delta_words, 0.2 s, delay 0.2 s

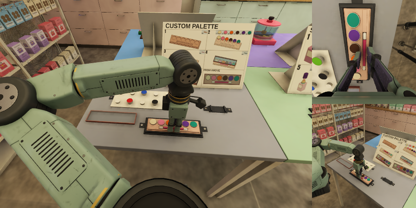R 67 434 299, 0 100 0, -7 0 -100, 16. Camera 473, 0 73 69, 100 0 0

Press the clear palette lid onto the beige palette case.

R up 4
